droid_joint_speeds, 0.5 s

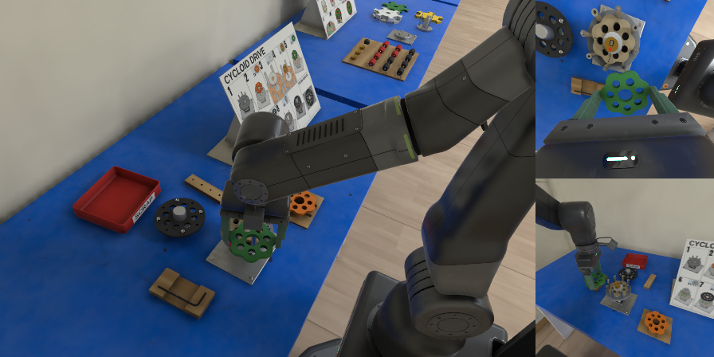R joints -18 14 109 -1 56 88, 395 41 161, 0 -1 -100, -93 -36 0, 88. Torso joints 414. Base. Camera 220 444 736, 27 -67 -69, -89 -45 9

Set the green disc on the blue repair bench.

[-0.57, 0.09, 0.27, 0.00, -0.36, 0.57, 0.29, 0.000, 0.000, 0.000, 0.000]
